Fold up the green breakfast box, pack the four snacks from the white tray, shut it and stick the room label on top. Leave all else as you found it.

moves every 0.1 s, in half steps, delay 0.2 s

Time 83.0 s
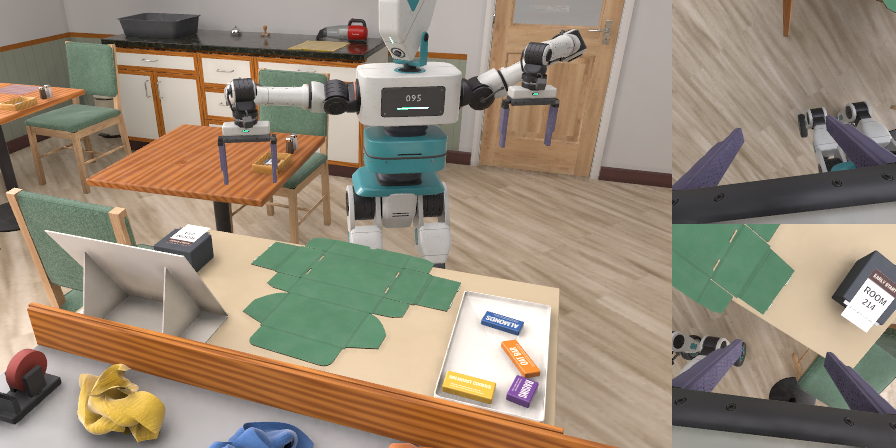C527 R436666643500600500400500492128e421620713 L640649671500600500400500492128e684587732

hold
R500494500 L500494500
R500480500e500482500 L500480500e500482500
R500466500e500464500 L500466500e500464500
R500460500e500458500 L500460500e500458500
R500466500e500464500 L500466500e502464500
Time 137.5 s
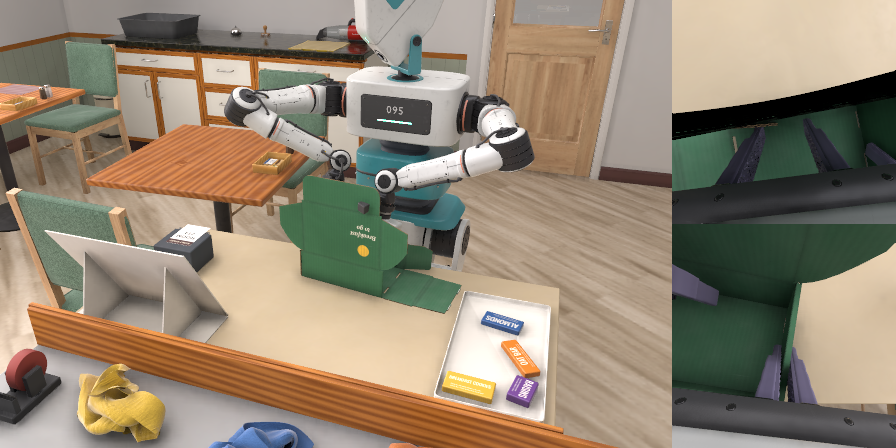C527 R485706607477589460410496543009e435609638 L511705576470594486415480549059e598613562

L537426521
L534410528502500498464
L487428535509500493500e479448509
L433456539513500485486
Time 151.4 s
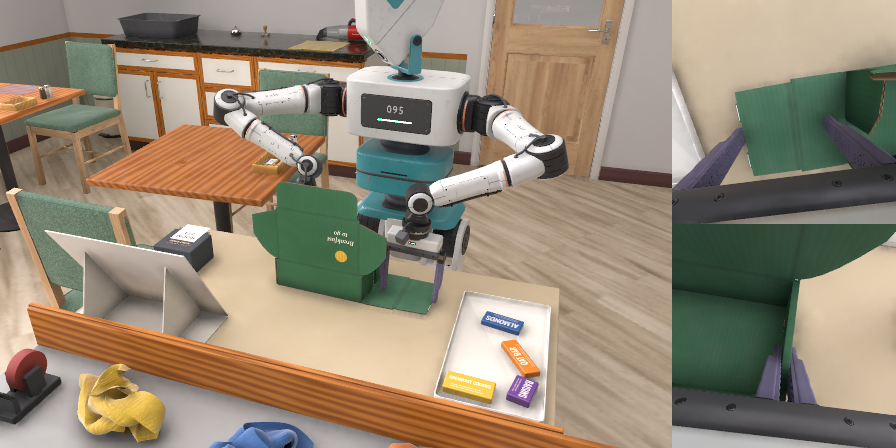C527 R467707598481588457407498537009e421615660 L544710563496600502407495537123e618617563

L465466516
R506512498 L463470515
L467476514
R504512500 L498496502505500512500e530500506
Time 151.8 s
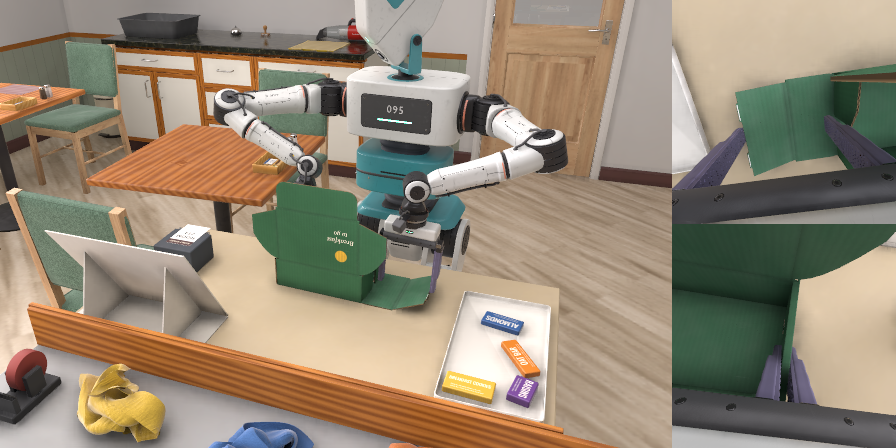C527 R467707598481588457407498537009e421615660 L542702564496600501407496537123e617614563

R502512500 L529518488505500514500
L535532486507500515500
R500512502 L521538491507500515500
L506534496507500515500
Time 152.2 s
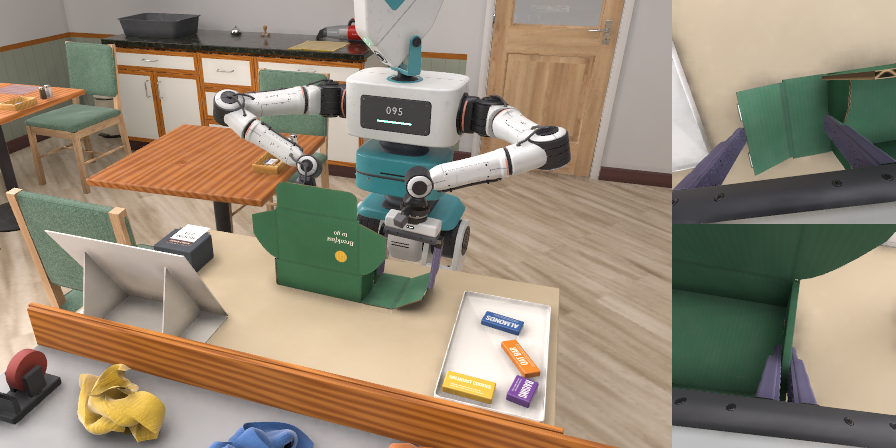C527 R467707598481588457407498537009e421616661 L543701563492600503407492537120e621614564

L498524500505500514500
L490510503503500512500
L486498505503500508500
L486486505
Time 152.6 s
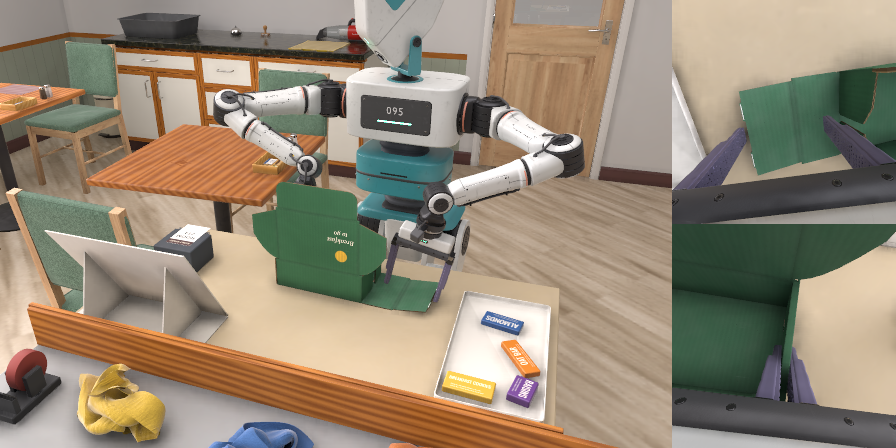C527 R468707598481588457407498537009e421616661 L546707562481598507409480536120e629619566

L481476507
L477470508
L473468510
L469470514e482482495
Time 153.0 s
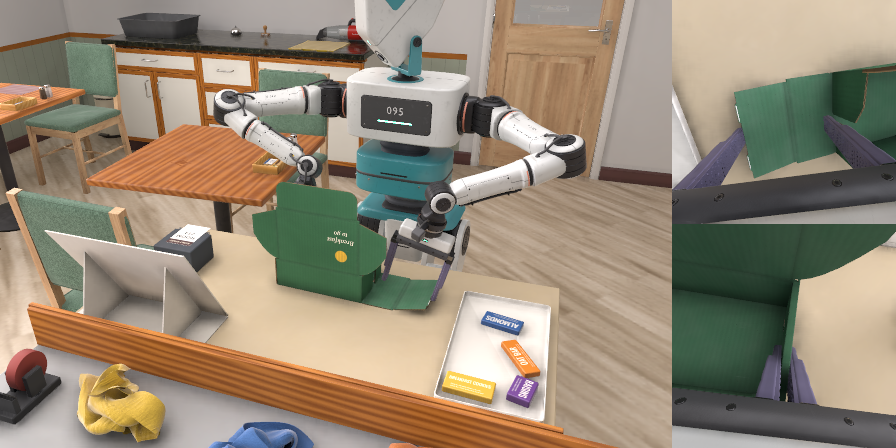C527 R468707598481588457407498537009e421616661 L544705563479597508409477536121e630618566

L467472514500500500500
L467474514500500498500
L465480512500500498500
L463486513498500496500
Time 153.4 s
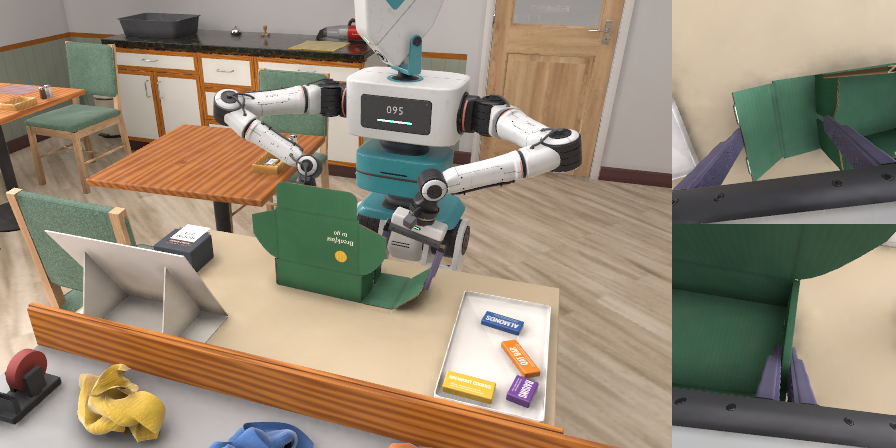C527 R467707598481588457407498537009e421615661 L539698565480598508409478536121e625614565

L463488513496500494500
L463490515498500498500
L463492513502500504500
L461494513507500515500
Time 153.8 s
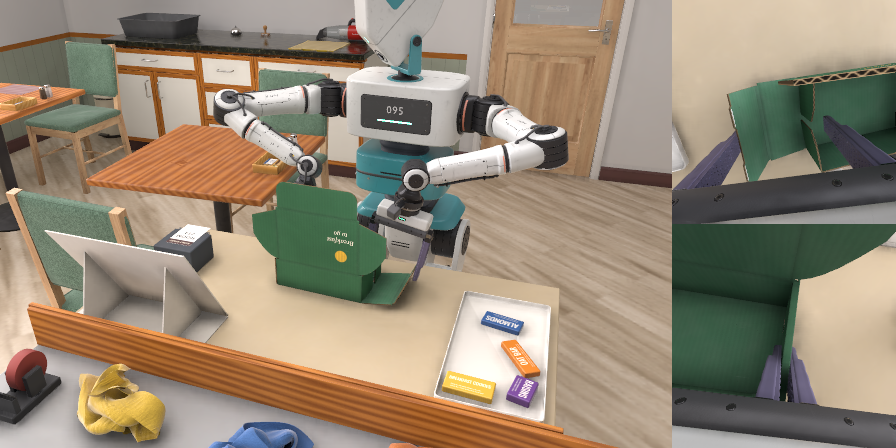C527 R467707598481588457407498537009e421615660 L532694568484598506409482536120e616612563

L457496515510500523500
L461506515512500529500
L467512512514500535500
L479516509514500535500
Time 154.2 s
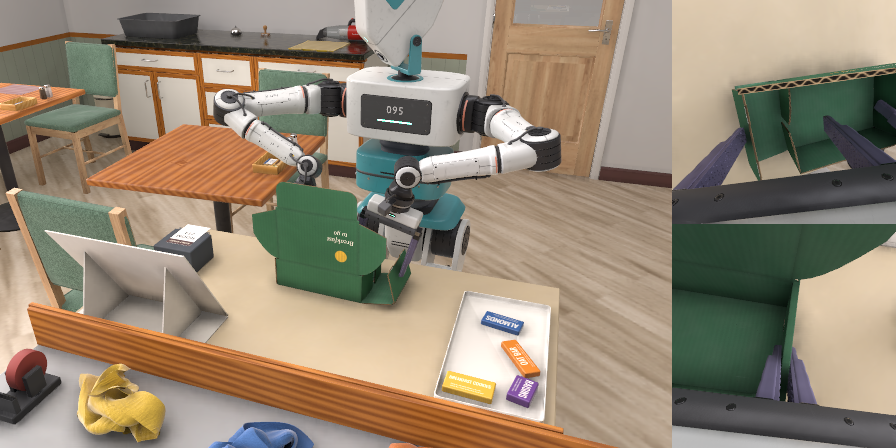C527 R467707598481588457407498537009e421615660 L524693571475596510410473535120e614614562

L488518503514500533500
L492518501510500525500
L496518500505500514500
L496512500
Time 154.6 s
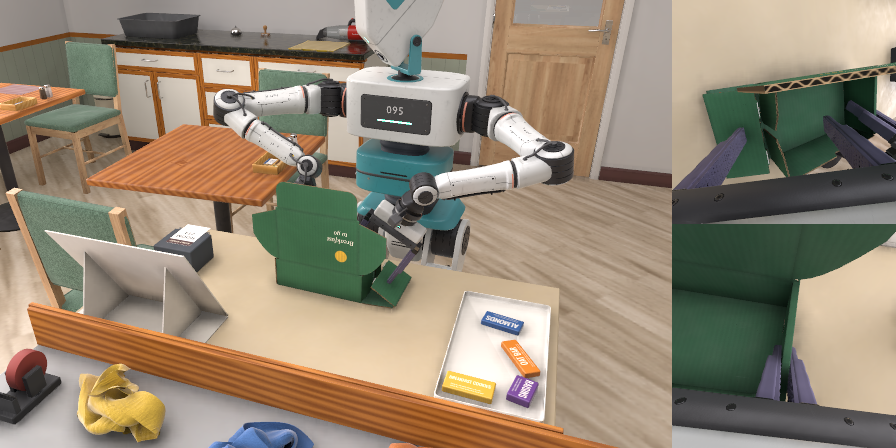C527 R467707598481588457407498537009e421615661 L519696573452586519420448532120e624623565

L500504498
L512482495498500494500e500478498
L529466488495500486500
L543480485492500477500
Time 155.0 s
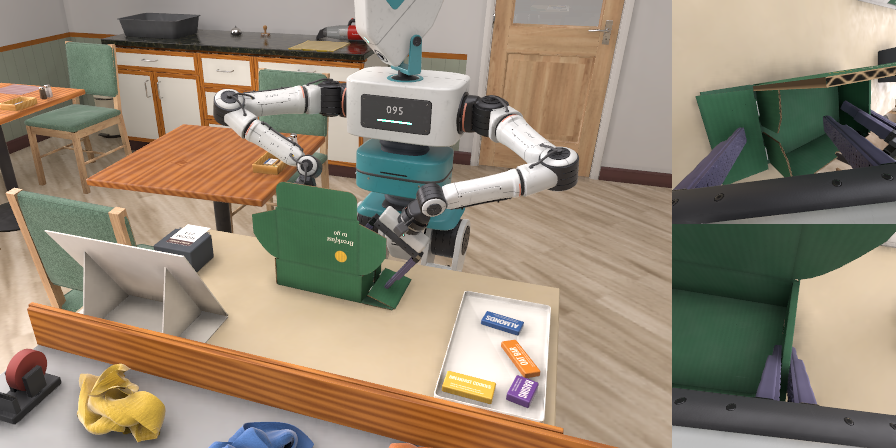C527 R467707598481588457407498537009e421615660 L519698573447582521424443531120e627626566

L551506488490500473500
L541532493488500469500
L526550500486500467495
L512558507486500467500
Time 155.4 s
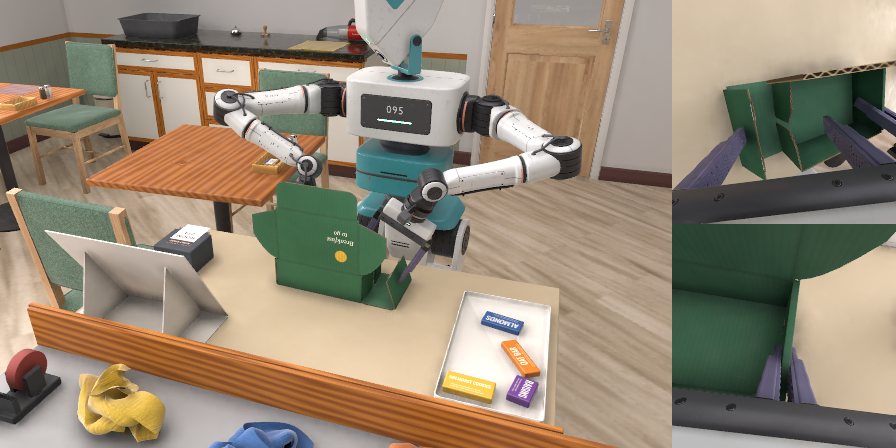C527 R467707598481588457407498537009e421615660 L527694571460590516416457533120e627619565

L503554508488500471500
L502532504493500483500
L500510500
hold
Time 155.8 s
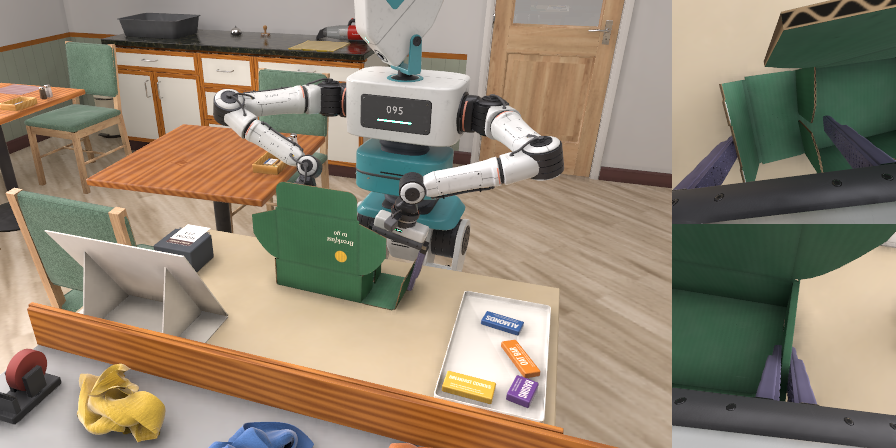C527 R467707598481588457407498537009e421615660 L531706572483598507409482536120e614619562

hold
hold
hold
L496520502497500490495
L490534503493500481490e438500496
